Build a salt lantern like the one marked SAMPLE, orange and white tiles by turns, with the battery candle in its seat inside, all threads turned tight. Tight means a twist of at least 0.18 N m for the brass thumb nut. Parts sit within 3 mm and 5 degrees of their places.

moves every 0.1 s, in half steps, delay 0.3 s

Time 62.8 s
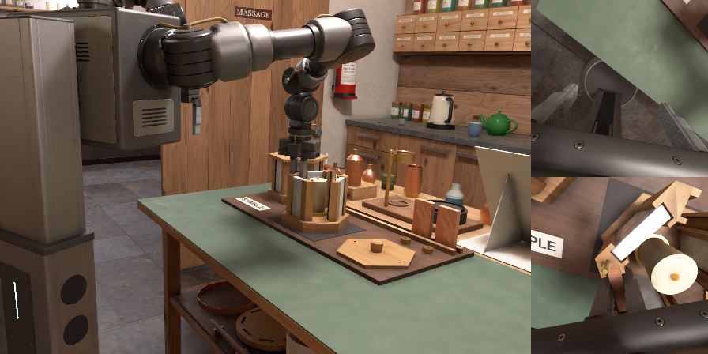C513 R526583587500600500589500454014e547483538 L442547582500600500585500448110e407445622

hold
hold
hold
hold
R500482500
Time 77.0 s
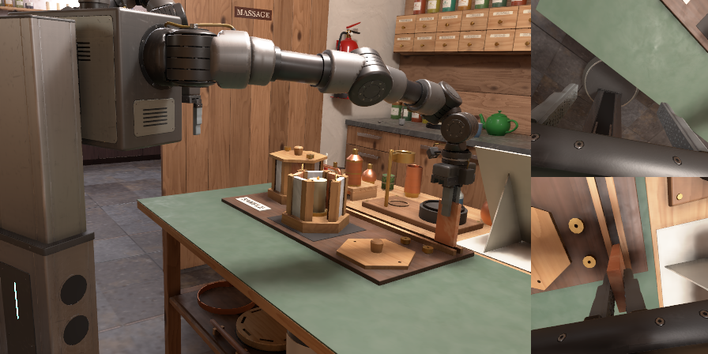C513 R617586538500600500584500555014e555503523 L442547582500600500585500448110e407445622

R386414539502456501500
R375424544499452502500e493440436
R373430547499450502500e489442465
R367436549499448502500e486440481
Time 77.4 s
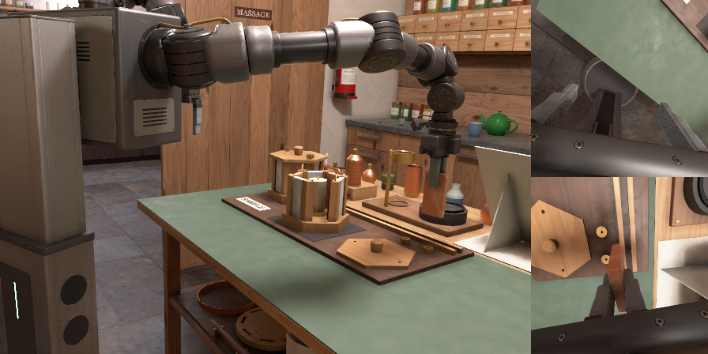C513 R606568542500600500574500567014e557485507 L442547582500600500585500448110e407445622

R364442546499448502500e484442492
R362450545499448502500e482442510
R361456547501448503500e482446522
R365468545501448503500e484458533
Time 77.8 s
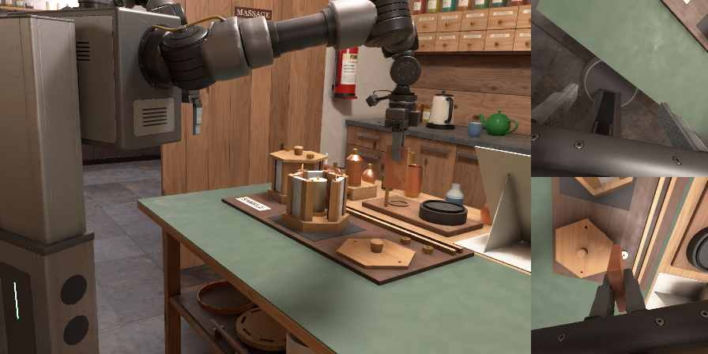C513 R582554551501600500548499588014e556474497 L442547582500600500585500448110e407445622

R373480543498452503500e486468541
R400502534499462502500e490484541
R430524524499474502500
R462538511501486503500
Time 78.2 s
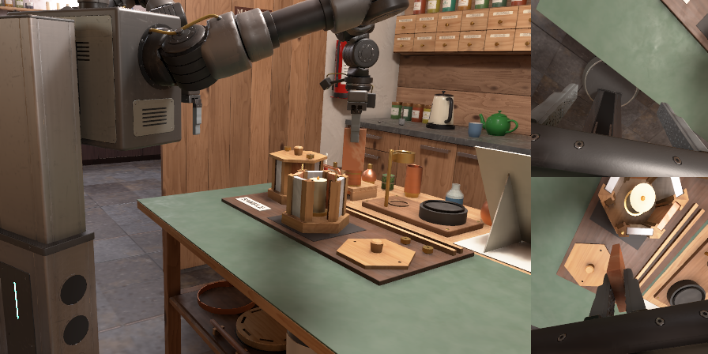C513 R556546559501600501515499599014e552464500 L442547582500600500585500448110e407445622

R483540504
R497526501
hold
hold
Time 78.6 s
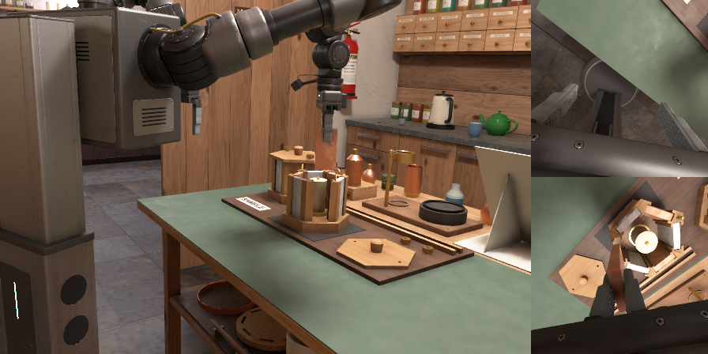C513 R542547564501600500496500600014e551463507 L442547582500600500585500448110e407445622

hold
hold
R498506499
R500514500
